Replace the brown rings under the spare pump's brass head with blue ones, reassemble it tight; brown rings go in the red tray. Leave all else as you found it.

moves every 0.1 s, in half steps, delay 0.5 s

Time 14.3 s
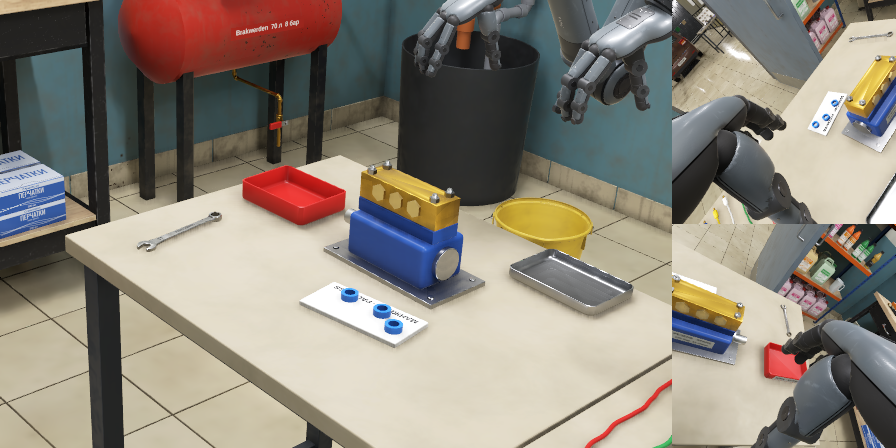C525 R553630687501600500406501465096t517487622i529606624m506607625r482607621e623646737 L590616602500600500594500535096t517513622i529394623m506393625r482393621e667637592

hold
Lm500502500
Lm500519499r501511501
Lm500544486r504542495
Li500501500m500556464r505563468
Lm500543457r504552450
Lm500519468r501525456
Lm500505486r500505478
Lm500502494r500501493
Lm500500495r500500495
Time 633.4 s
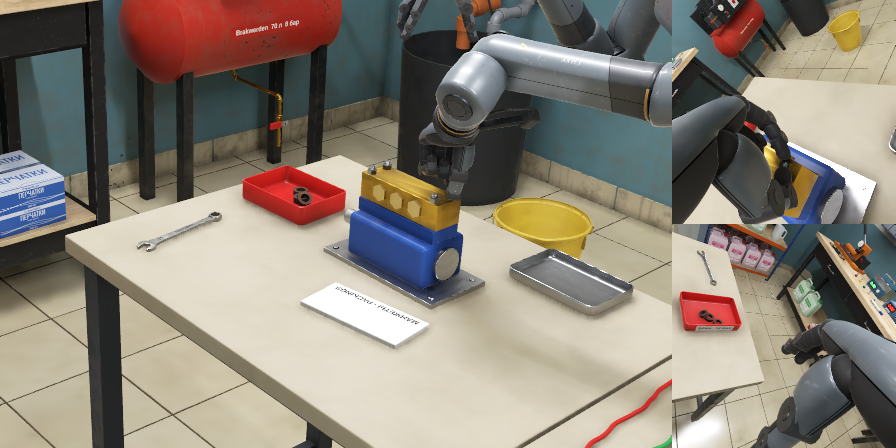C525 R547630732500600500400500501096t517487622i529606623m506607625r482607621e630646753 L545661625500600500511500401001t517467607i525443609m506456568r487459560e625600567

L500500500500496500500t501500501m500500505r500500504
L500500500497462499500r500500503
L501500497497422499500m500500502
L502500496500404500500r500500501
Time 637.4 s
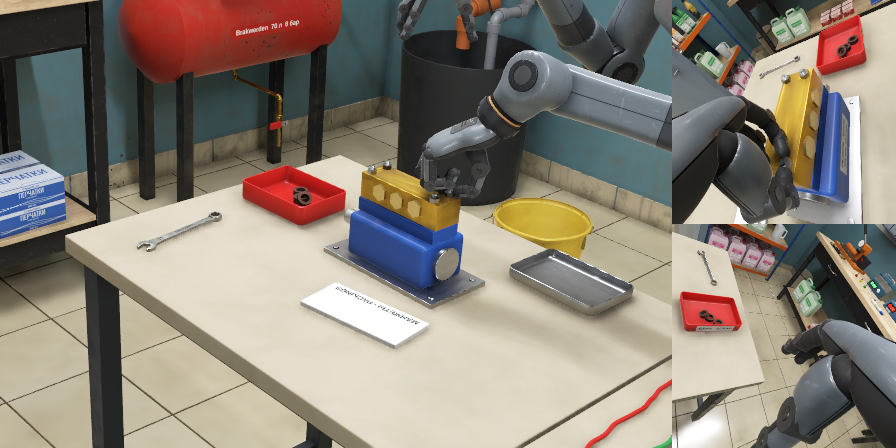C525 R547630732501600500400501501096t517487622i529606623m506607625r482607621e630646753 L545661624501600500600499490002t518467607i525441609m506456575r487460566e645617572

L498502501501600502500t500493498m500500497r500500497
L498502501502602499500i499506496
L496502500500600500500t500493498i499507496m500500498
L495502499500596500500
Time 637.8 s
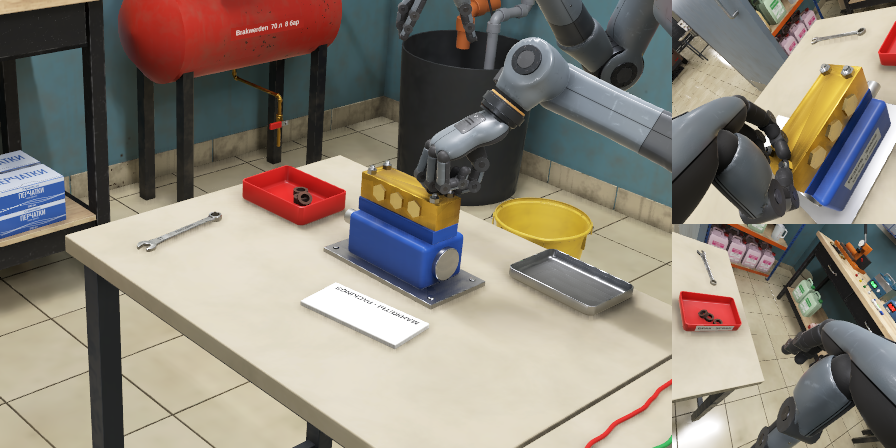C525 R546630732501600500400501501096t517487622i529606623m506607625r482607621e630646753 L545661624500600500596500527002t518469607i525443609m506456574r487460566e643626579

L495502499502594499500t501492498i500508496r500499499e442460493
L495502499503596501500t501494499i500506497r500500499
L493502500503600501500t500499499i500502499r500501500
L494502501503592501500t500501500i500499500r500501501
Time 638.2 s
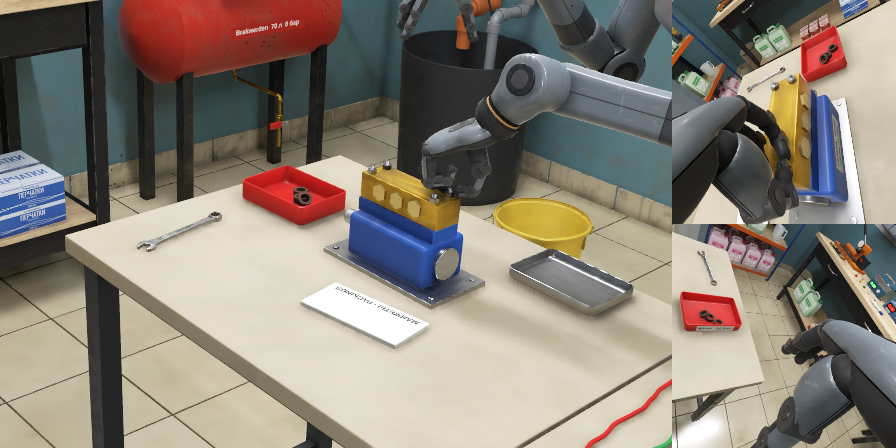C525 R547630732500600500400500501096t517487622i529606623m506607625r482607621e630646753 L545661625501600500591499458001t518467607i525443609m506456570r487459562e643608567

L494502501502558499500t499502500
Lt499503500i500498499
L503500501500506500500t499504501i500497500
L503498501500502500500t500504500i500496500
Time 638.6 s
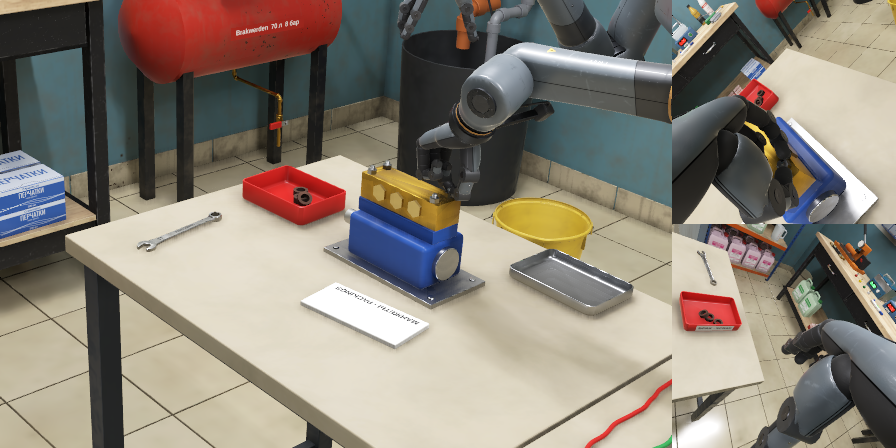C525 R547630732500600500400500501096t517487622i529606623m506607625r482607621e630646753 L545661625500600499542499409001t518467607i525443609m506456569r487459561e631598565

Lt500501500i500496500m500500501
Li500497500m500500503r500500502
L500500500500490500500t500499501i500498500m500500504r500500503
L499500498500454500500t500500501m500500504r500500503
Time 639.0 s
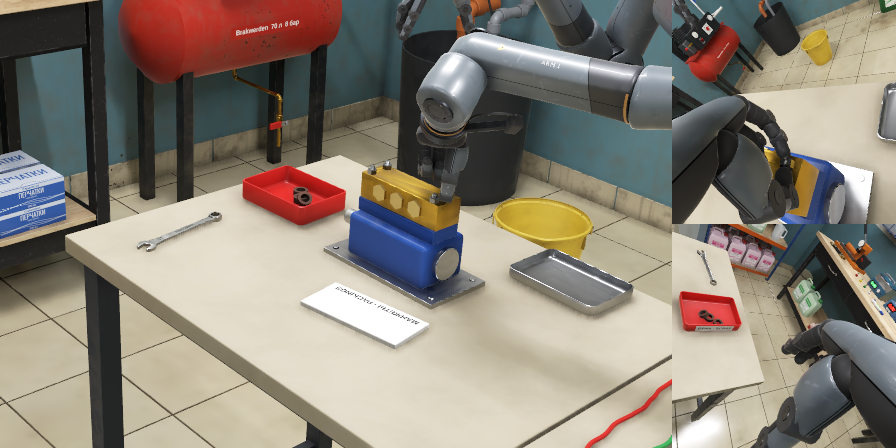C525 R546630732501600500400501501096t517487622i529606623m506607625r482607621e630646753 L544661625500600500499500400003t517469607i525442609m506456569r487460562e622602569

L501500497498418501500r500500502
L502500496498404501500
L503498498500402500500m500500501r500500501e568508489
L501498502501404502500e567546506
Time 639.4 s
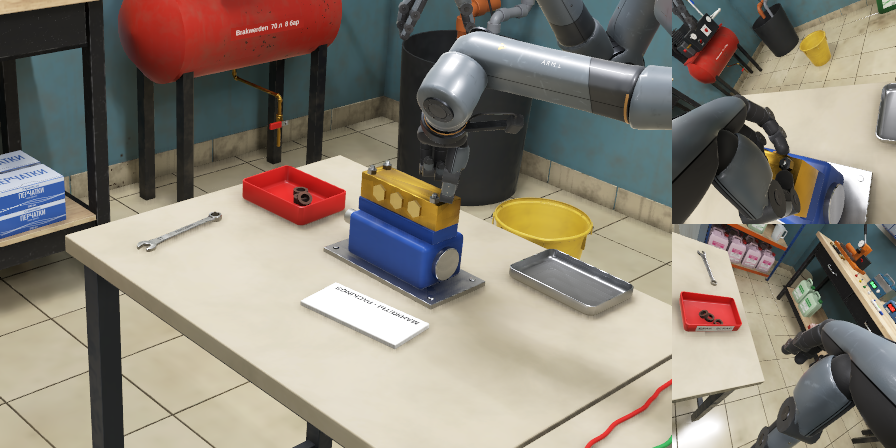C525 R547630732500600500400500501096t517487622i529606623m506607625r482607621e630646753 L544661625500600500498500400008t517471607i525438609m506456570r487460562e621602569

L500500500501404502500t500498500i500502500
L500498500499402503500t500495500i499505500e545582536
L502498499498398501500t500496500
L503498498498396501500t500497500i499505500
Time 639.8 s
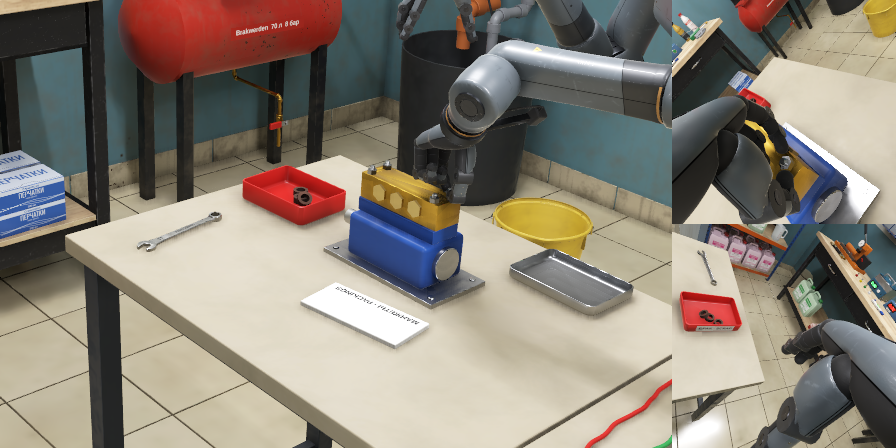C525 R547630732501600500400501501096t517487622i529606623m506607625r482607621e630646753 L544661624501600499547499412008t517471608i525436609m506456574r487460566e632597564

L503500501498402501500t500503500i499505500
L501500502498436501500i500503500
L499500503498478501500t501498498i500503497m500500499r500500499
L500500500498532501500t501496498i500503497m500500498r500500498
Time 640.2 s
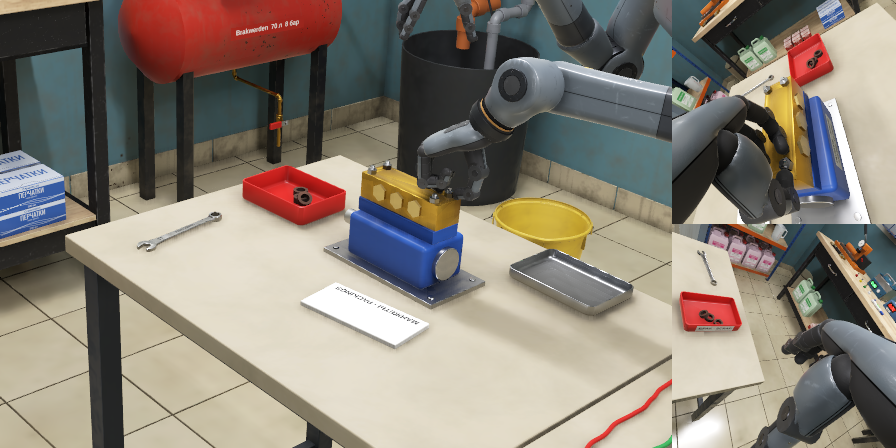C525 R546630732501600500400501501096t517487622i529606623m506607625r482607621e630646753 L544661624501600500593499464006t517469608i525438609m506456575r487460566e644610568

L499500498500578500500t501494499i500503498m500500497
L499500498500598500500i500504499r500500498
L497502499500602500500t500495499i499505498m500500498r500499498
L496502500502600499500t500494498i499507497m500500498
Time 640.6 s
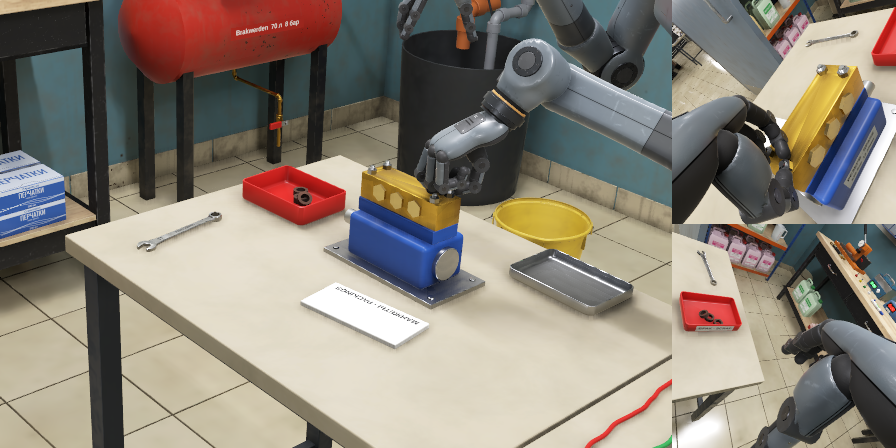C525 R546630732501600500400501501096t517487622i529606623m506607625r482607621e630646753 L545661624500600501596500528004t517470608i525443610m506456575r487460566e643627580

L496502500502598499500r500499498
L497504499503596501500t501493497i500508496m500500498
L496502498503596501500r500500499
L497502499503598501500t500497499i500503498m500500499
